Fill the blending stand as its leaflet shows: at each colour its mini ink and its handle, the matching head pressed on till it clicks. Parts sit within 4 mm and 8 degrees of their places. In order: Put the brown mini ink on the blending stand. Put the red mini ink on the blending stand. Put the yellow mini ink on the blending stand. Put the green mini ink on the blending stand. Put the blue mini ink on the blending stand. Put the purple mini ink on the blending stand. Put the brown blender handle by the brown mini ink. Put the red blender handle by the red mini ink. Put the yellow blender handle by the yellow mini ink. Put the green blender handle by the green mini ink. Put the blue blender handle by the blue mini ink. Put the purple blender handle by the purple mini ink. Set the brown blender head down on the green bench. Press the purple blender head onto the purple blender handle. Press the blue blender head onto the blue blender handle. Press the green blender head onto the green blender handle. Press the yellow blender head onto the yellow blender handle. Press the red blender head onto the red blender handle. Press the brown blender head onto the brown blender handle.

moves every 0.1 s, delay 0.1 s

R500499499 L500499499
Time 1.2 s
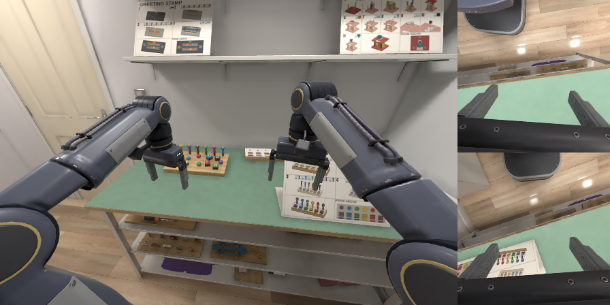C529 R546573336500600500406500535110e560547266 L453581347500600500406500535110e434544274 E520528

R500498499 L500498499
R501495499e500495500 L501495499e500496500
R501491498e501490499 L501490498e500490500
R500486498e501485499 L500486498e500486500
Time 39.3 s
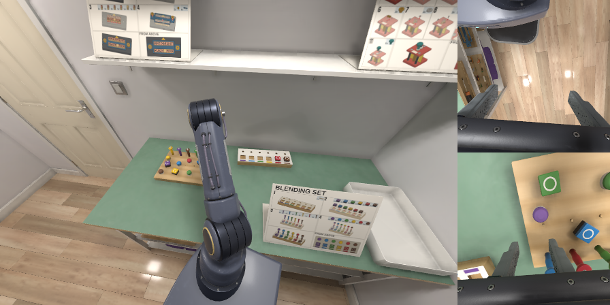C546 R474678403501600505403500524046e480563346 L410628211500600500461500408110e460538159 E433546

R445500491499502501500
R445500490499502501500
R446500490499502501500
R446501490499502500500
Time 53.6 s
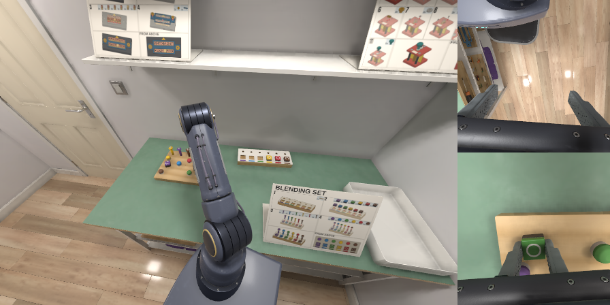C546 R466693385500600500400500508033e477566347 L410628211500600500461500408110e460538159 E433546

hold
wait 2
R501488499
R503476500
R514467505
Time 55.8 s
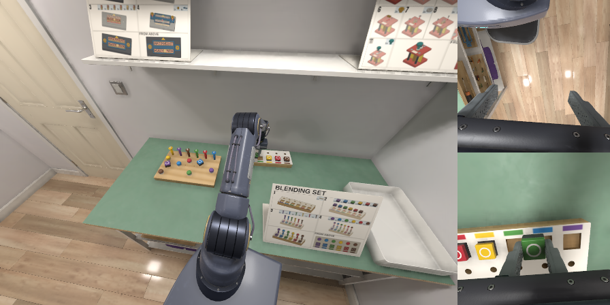C546 R548682420500600500400500508033e519584359 L410627211500600500461500408110e460538159 E433546

R521515508
R510510503
hold
hold
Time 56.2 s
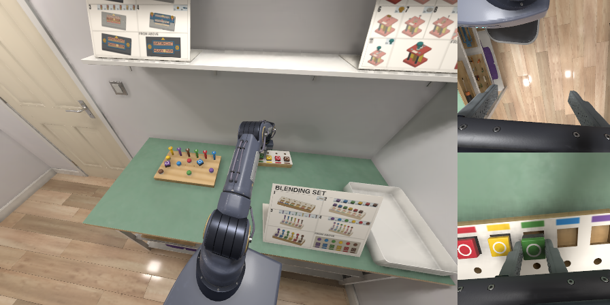C546 R554687422500600501400500508033e522590361 L410628210500600500461500408110e460538159 E433546

hold
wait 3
R499499500
hold
hold
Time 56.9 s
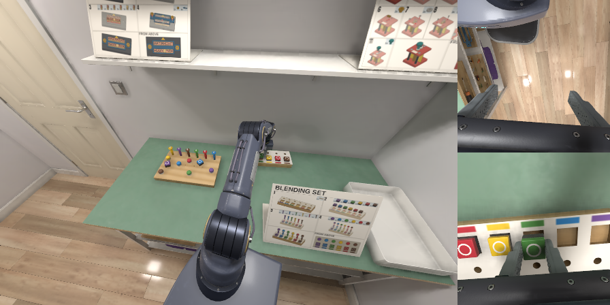C546 R554687423500600501400500508033e522591361 L410628211500600500461500408110e460538159 E433546

hold
R500500498
R500502498499500500500
R500503498
R500503499
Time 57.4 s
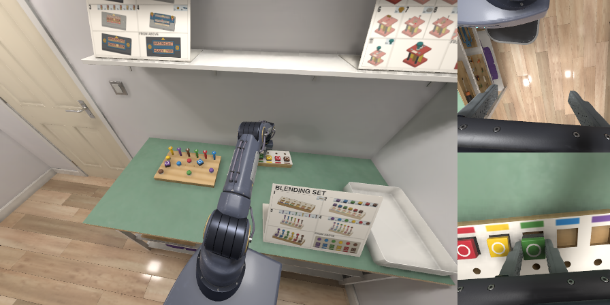C546 R554688422500600500400500508033e522591361 L410628210500600500461500408110e460538159 E433546

R500504499
R500504499
R500504498
R500503499
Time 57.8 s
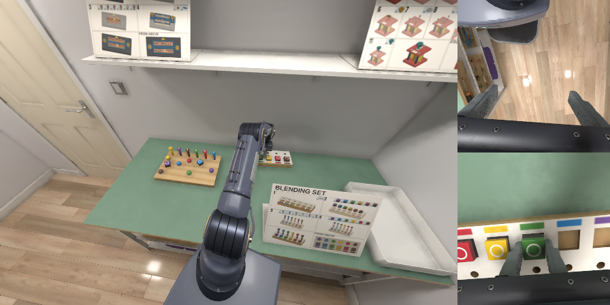C546 R554690422500600500400500508033e522593362 L410628210500600500461500408110e460538159 E433546

R500503499
R500504499
R500502499
hold
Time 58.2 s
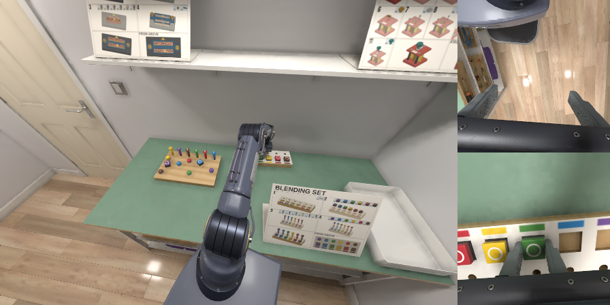C546 R554691422500600500400500508033e523594362 L410628211500600500461500408110e460538159 E433546

hold
hold
R500500499500500500513
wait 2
R500500499
hold
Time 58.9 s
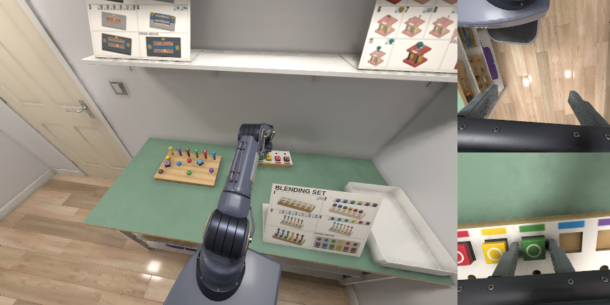C546 R554692422500600500400500508046e523594362 L410628211500600500461500408110e460538159 E433546

hold
R500489499
R498477499
R491465498500503500500
R482460497500507501500
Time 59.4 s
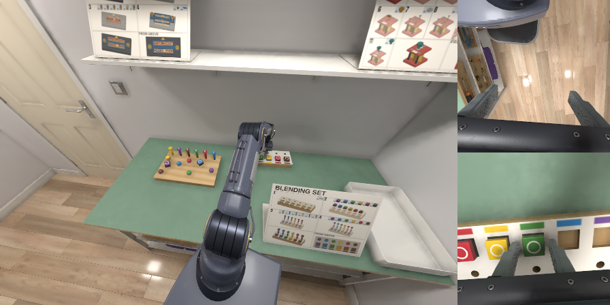C546 R553686422500600500400500509046e521588360 L410627210500600500461500408110e460538159 E433546

R470462497500509500500
R459472495500510500500
R451483495500510500500
R449491495500510500500
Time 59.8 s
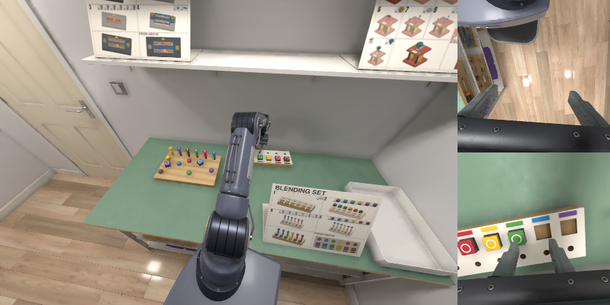C546 R539672421500600500403500522046e511575356 L410628211500600500461500408110e460538159 E433546

R448496495500510500500
R448498494500510500500
R448498494500510500500
R449499494500510501500
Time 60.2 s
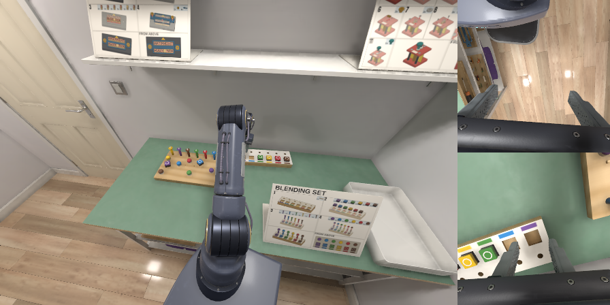C546 R517671419500600500407500537046e500569354 L410628211500600500461500408110e460538159 E433546

R448499494500510501500
R447499494500510500500
R448499494500509500500
R448499494500509500500
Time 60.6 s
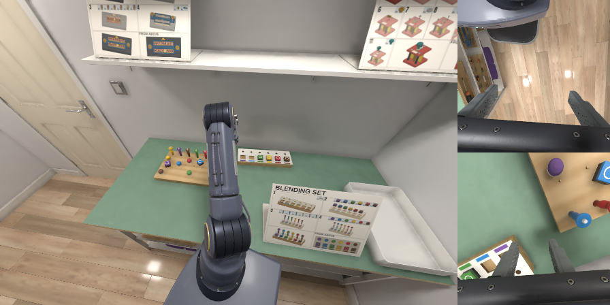C546 R494671417500600500414500550046e489568352 L410628211500600500461500408110e460538159 E433546

R449499494500510500500
R448499495500510500500
R448501495500510501500
R451505494500510501500
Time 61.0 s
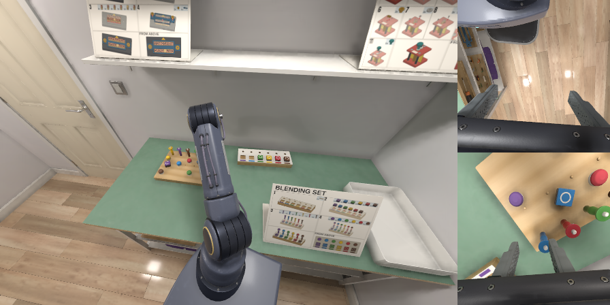C546 R472671415500600500422500562046e478569350 L410628211500600500461500408110e460538159 E433546

R456517495500510500500
R465527496500509500500
R480529497500507500500
R492523498501504501500
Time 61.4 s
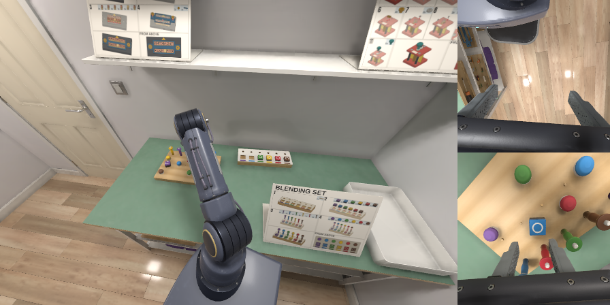C546 R455679413500600500431500573046e469577351 L410628211500600500461500408110e460538159 E433546

R499513499
hold
R501499499500500500500
hold
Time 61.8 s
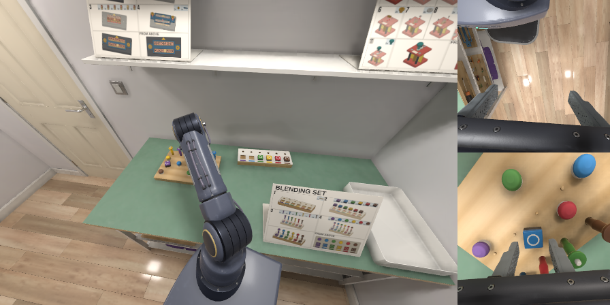C546 R454684413500600500433500574046e468578352 L410628211500600500461500408110e460538159 E433546

R500500499
R500504499
R501509499500501500500
R501514499
R501515499
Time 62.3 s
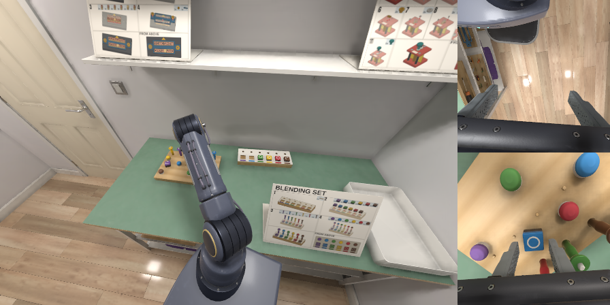C546 R454688413500600500434500575046e467581353 L410628211500600500461500408110e460538159 E433546

R501513499
R501508499500500500500
R500503499
hold
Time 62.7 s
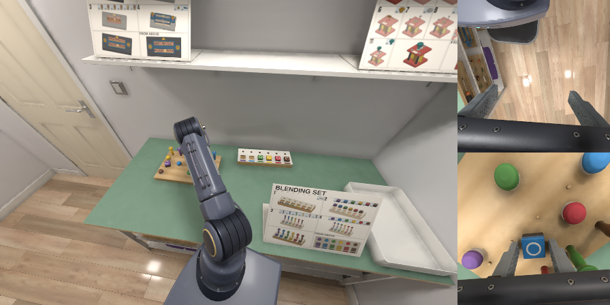C546 R454693413500600500434500575046e467584354 L410628211500600500461500408110e460538159 E433546

hold
R501499499500500500476
hold
hold
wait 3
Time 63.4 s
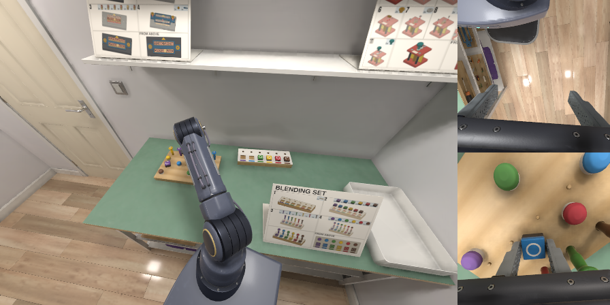C546 R454693413500600500434500575033e467584354 L410628211500600500461500408110e460538159 E433546

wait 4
R501499498
hold
hold
hold
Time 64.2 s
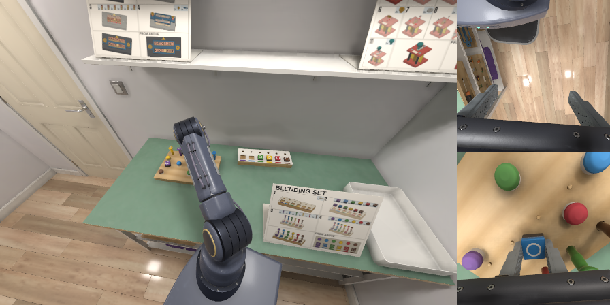C546 R454693413500600500434500575033e467584354 L410628211500600500461500408110e460538159 E433546

R501488499
R501476499
R500461499
R502453499500499500500
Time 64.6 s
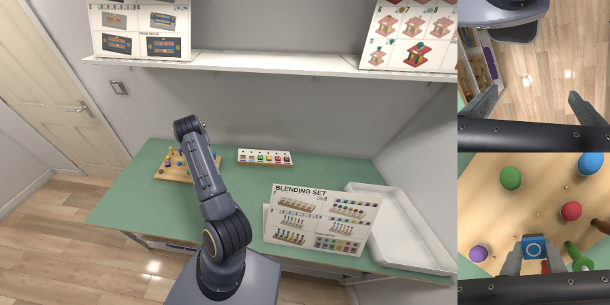C546 R454684413500600500434500575033e468578352 L410628211500600500461500408110e460538159 E433546

R516455501500496500500
R531464503500493500500
R544478505500490500500
R552488505500488500500
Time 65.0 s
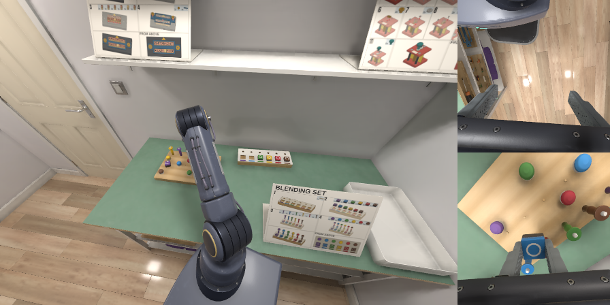C546 R466669415500600500427500568033e476568349 L410628211500600500461500408110e460538159 E433546

R554496505500487500500
R554498506500487499500
R555499506500488499500
R555499506500488500500
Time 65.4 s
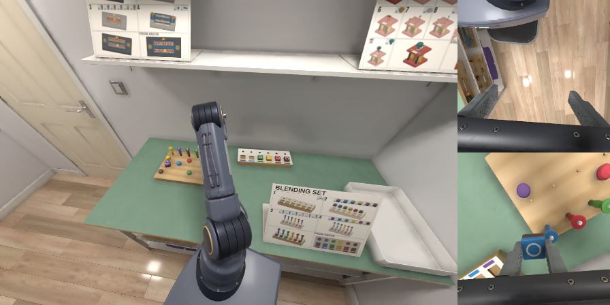C546 R489668417501600500415500553033e488567351 L410628211500600500461500408110e460538159 E433546

R554500505500487500500
R554501505500487500500
R556503506500487500500
R555505506500488500500
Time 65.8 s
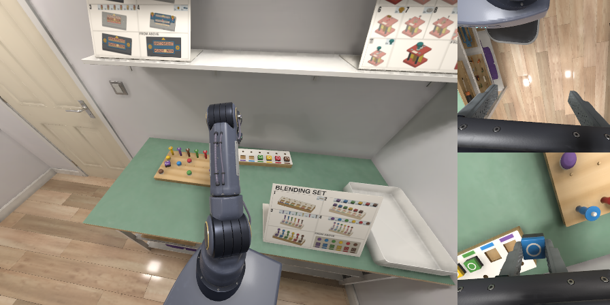C546 R512669420500600500407500536033e499570354 L410628211500600500461500408110e460538159 E433546

R553510505500488500500
R551515505501487500500
R546524504501487500500
R537531504501488500500
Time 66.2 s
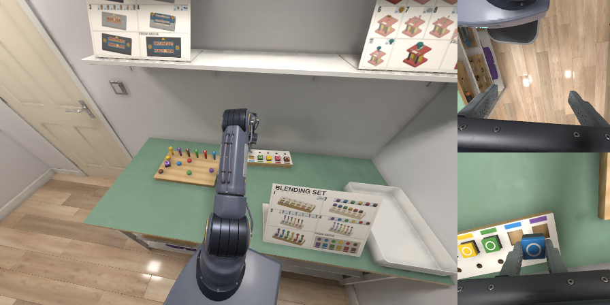C546 R533676423500600500402500518033e510578358 L410628211500600500461500408110e460538159 E433546

R523531502500491499500
R511524500500494499500
R503513499
hold
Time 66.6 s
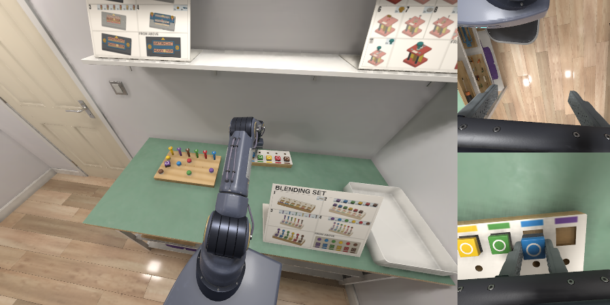C546 R540687423501600500400501508033e515587361 L410628210500600500461500408110e460538159 E433546

hold
hold
R499500499
R499502500501500501500
R499503500
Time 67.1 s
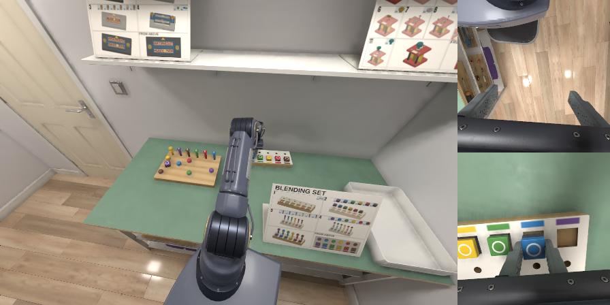C546 R539687424500600500400500508033e515587362 L410628211500600500461500408110e460538159 E433546

R500503499
R500503499
R500503498
R500503499
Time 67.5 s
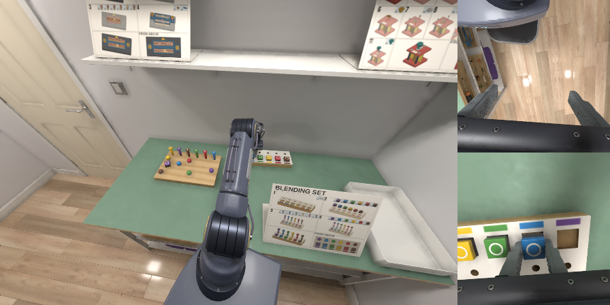C546 R539689424500600501400500508033e515588362 L410628211500600500461500408110e460538159 E433546

R500504499
R500504499
R500504499
R500502499
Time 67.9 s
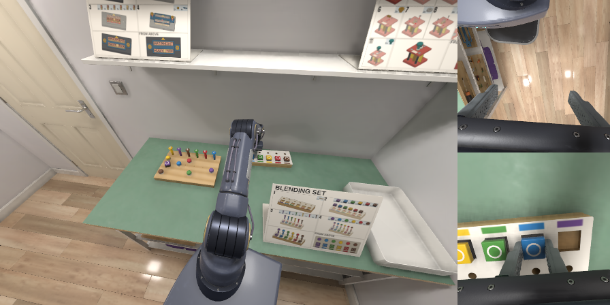C546 R539691424500600500400500508033e515589362 L410628211500600500461500408110e460538159 E433546

hold
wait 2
R500500499500500500513
hold
hold
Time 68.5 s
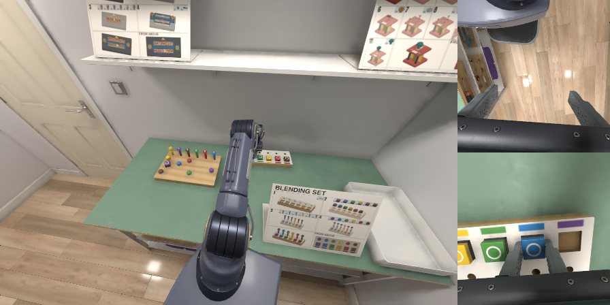C546 R539691424500600500400500508040e515590363 L410628211500600500461500408110e460538159 E433546

hold
hold
hold
R500488499
R498476499
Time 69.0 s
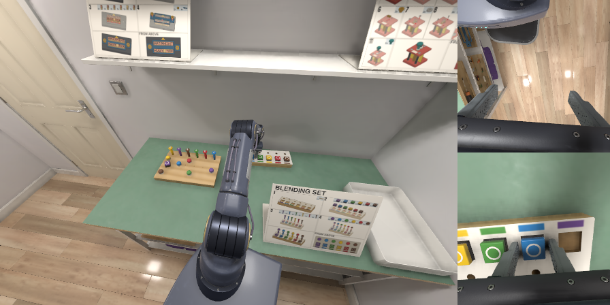C546 R539690424500600500400500508046e515589362 L410628210500600500461500408110e460538158 E433546

R488467498500499500500
R475466496501498500500
R460472495501497500500
R451481494501496500500
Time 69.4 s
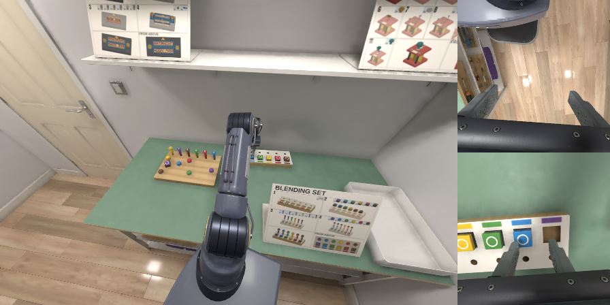C546 R529677423500600502400500506046e509577358 L410628211500600500461500408110e460538159 E433546

R446489493501495500500
R447492493501495500500
R446494493501496500500
R445494493502496500500
